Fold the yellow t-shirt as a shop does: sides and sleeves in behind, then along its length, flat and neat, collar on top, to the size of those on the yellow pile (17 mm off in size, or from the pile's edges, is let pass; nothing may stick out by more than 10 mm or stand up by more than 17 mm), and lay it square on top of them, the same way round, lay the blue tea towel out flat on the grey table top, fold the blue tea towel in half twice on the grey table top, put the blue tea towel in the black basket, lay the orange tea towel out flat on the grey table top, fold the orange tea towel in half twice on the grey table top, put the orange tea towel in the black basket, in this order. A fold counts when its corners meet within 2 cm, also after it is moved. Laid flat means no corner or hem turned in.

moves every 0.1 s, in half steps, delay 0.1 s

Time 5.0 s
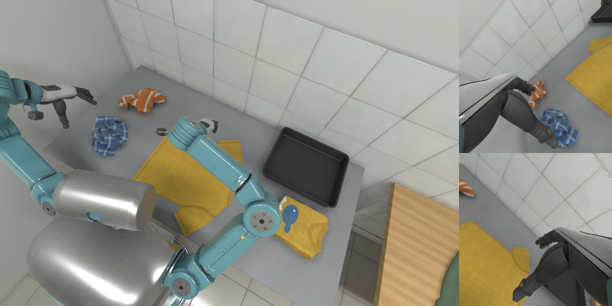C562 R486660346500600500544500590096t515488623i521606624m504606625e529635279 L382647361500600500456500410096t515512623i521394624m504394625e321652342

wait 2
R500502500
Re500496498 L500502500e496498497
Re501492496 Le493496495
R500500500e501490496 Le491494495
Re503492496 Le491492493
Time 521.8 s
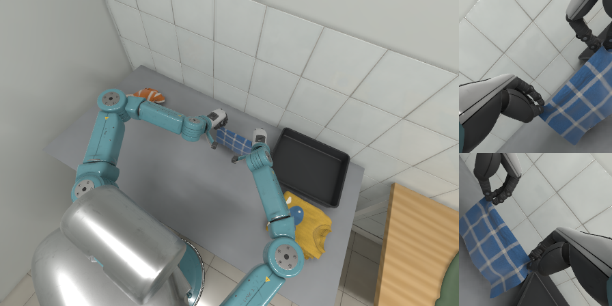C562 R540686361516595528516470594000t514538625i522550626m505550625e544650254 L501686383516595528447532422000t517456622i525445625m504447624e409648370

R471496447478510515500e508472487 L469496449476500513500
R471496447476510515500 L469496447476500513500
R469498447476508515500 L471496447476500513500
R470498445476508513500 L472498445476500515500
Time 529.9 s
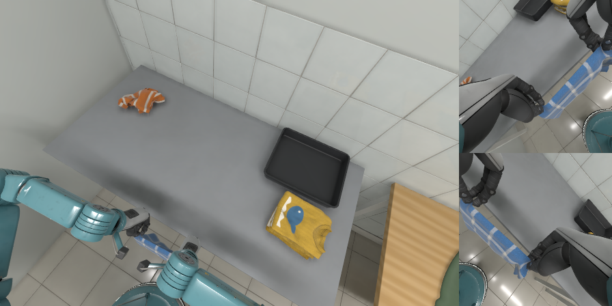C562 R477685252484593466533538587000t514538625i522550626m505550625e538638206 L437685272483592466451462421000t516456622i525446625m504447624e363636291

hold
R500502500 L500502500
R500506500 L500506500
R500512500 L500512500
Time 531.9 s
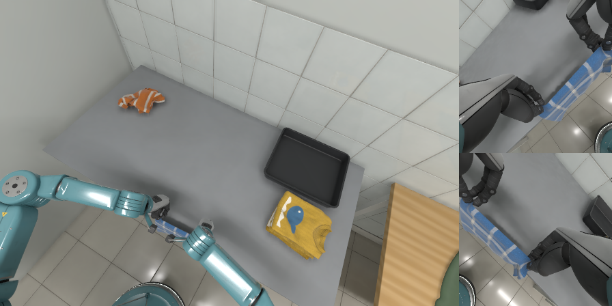C562 R487708271484593467533537587000t514538625i522550626m505550625e537651211 L447708291484593467451463421000t516456622i525446625m504447624e369649294

R522508544 L522510544504500499500
R522512542504500499500 L520512543504500499500
R522514542 L520514541504500499500
R522516542504500499500 L520514541505500497500
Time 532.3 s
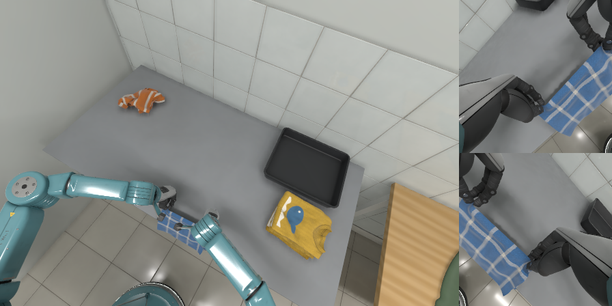C562 R491710280485594469533535588000t514538625i522550626m505550625e534653214 L451710300484594469451465420000t516456622i525446625m504447624e373651294

R520516541505500497500 L520516541505500497500
R520516541505500497500 L520516541504500499500e521504497
R520516539504500499500 L520516541504500499500
R520516539506500499500 L520514539505500497500
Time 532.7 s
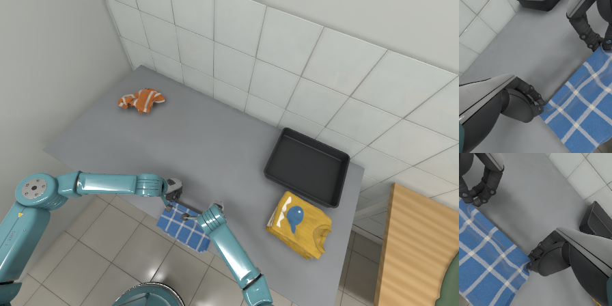C562 R496713289486595471534532588000t514538625i522550626m505550625e531655217 L456713309485595471450468419000t516456622i525446625m504447624e377654294

R520516539507500497500 L518516539507500497500
R518514539507500497500 L518516539507500497500
R518514539507500497500e484504516 L518516539507500497500
R520514539507500497500e481502517 L518514539507500497500
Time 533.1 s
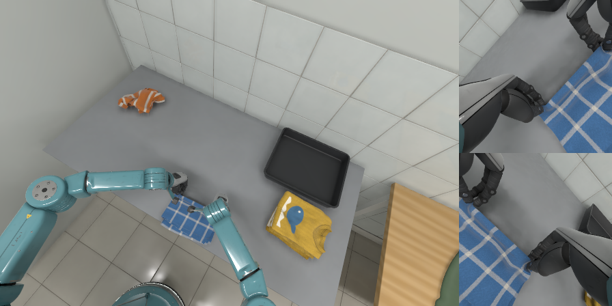C562 R500717298487596475534528590000t514538625i522550626m505550625e528658220 L460717318487596475450472418000t516456622i525446625m504447624e382656293

R520514539507500497500 L518514539507500497500
R519512537505500497500 L519512537505500497500
R517512535505500497500 L519510535505500497500
R516510531504500499500 L515510533
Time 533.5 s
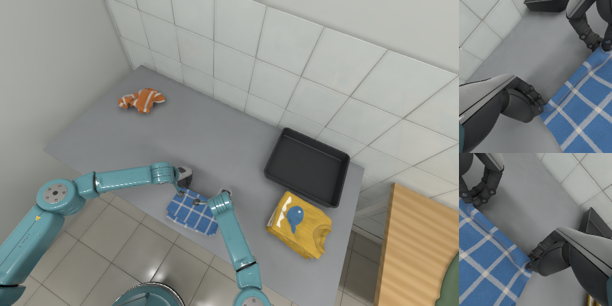C562 R504719306490597478535524591000t514538625i522550626m505550625e523659224 L464720326489597478449476417000t516456622i525446625m504447624e388659291

R514508526504500499500 L512508526504500499500
R509506520 L509506520504500499500
R508504515502500498500 L508504515
R504502511 L504502511
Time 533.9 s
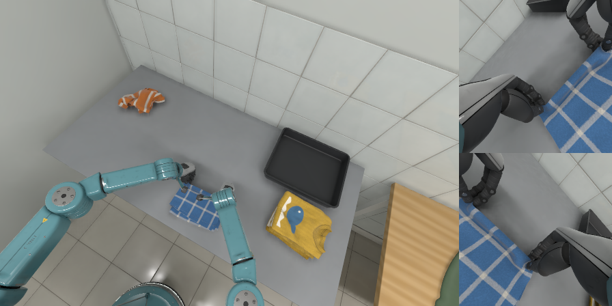C562 R507721312490598480535522591000t514538625i522550626m505550625e519661227 L467721331490598481449478417000t516456622i525446625m504447624e392661290

R503502507 L503500507
hold
L500502500502500500500
L500502500
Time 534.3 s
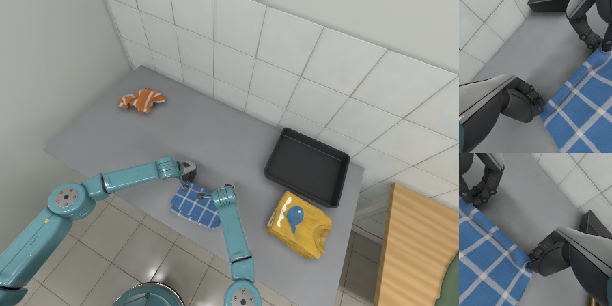C562 R507721313491598481535521591000t514538625i522550626m505550625e518661228 L467721333490598481449479417000t516456622i525446625m504447624e394661289

hold
hold
R500498498502500500500 L500496500
R500494498 L498492498
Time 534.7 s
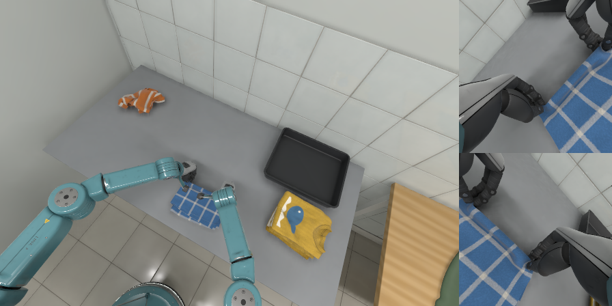C562 R507721313491598481535521591000t514538625i522550626m505550625e518661228 L467721333490598482449479417000t516456622i525446625m504447624e394661289

R499486496 L497486495500500498500
R497476493500500498500 L495478495
R495466491502500498500 L495466493502498498500e485474506
R496458489504502499500 L496458489
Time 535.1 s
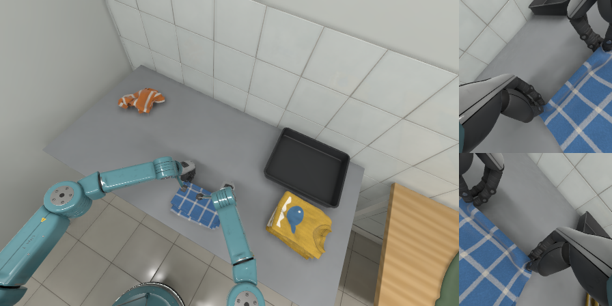C562 R507718312491598482535520591000t514538625i522550626m505550625e520660227 L467718332491598482449480417000t516456622i525446625m504447624e392660290

R496452487 L496452489502500498500
R498446490502500498500 L496448489502500498500
R497444493502500498500e509466491 L497444493504500499500
R498444498504500499500 L498442498504500499500
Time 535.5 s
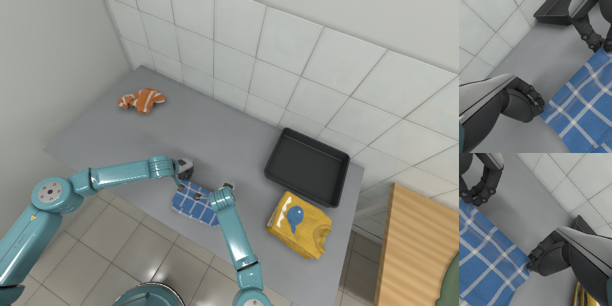C562 R506709310492598484536518592000t514538625i522550626m505550625e523655225 L466709330493598484449482416000t516456622i525446625m504447624e388653291

R500444498505500497500 L498442500504500499500
R500444498507500497500 L498444500505500497500
R500444500507500497500 L498444498505500497500
R500444500505500497500 L500444500507500497500e494468497
